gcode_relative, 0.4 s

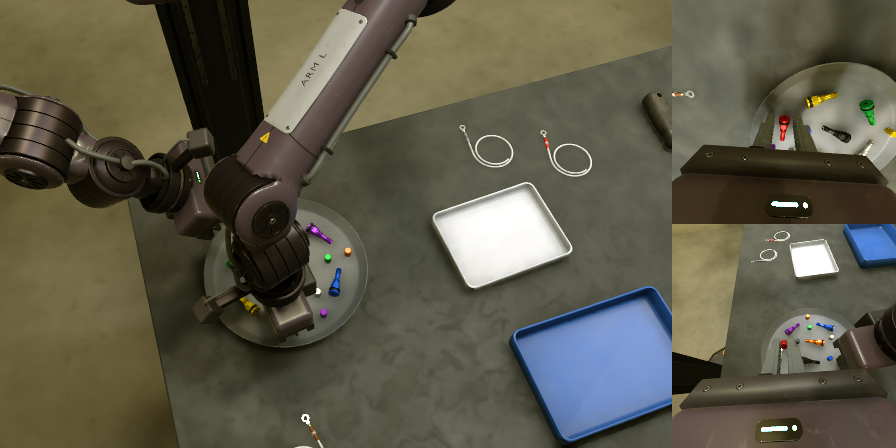R 403 -24 113, 0 73 -68, 100 0 0, 9. L 534 -32 19, 0 0 -100, -99 -11 0, 26. Base. Camera 837 -70 824, -45 17 -88, 32 95 1

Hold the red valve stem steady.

T1 G91 G1 X0.0 Y0.0 Z0.0 A0.0 B0.0 C0.0 S0.0
T2 G91 G1 X0.0 Y0.1 Z-1.5 A0.1 B0.1 C0.0 S0.2
